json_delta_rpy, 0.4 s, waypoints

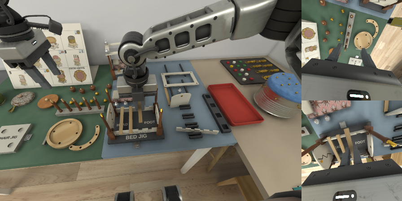R 389 1 104, 0 0 -100, -1 -100 0, 11. L 450 266 207, 0 0 -100, -100 1 0, 59. Base. Head -6 49. Camera 117 -9 443, 66 -7 -75, -11 -99 0

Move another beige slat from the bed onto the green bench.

{"right": {"position": {"x": 116.0, "y": -53.3, "z": -3.4}, "rotation": {"roll": -0.1, "pitch": 0.1, "yaw": -0.1}, "grip": 0.00}, "left": {"position": {"x": 0.2, "y": 0.0, "z": -0.1}}}
